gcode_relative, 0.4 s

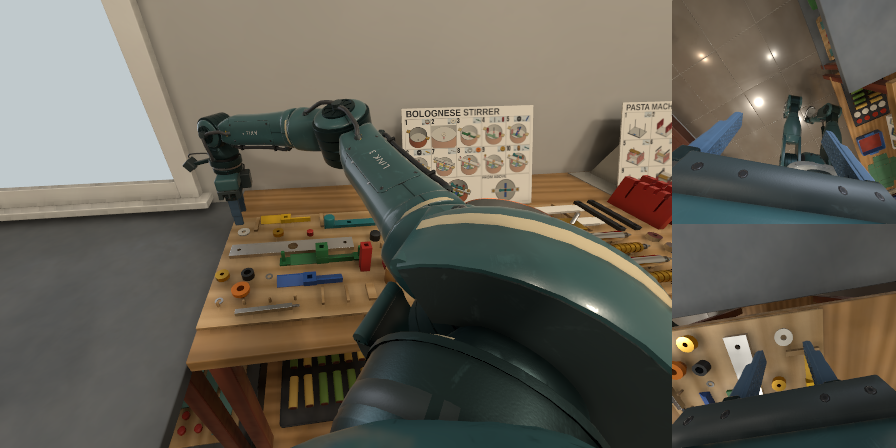R 590 -391 70, -1 0 -100, 71 -71 0, 52. L 291 248 270, 0 0 -100, 0 -100 0, 110. Base. Head -56 36. Camera 78 -72 437, 45 -67 -59, -83 -56 0

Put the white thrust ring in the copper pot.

T1 G91 G1 X0.6 Y0.1 Z-1.4 A-0.3 B-0.1 C-0.1 S51.8
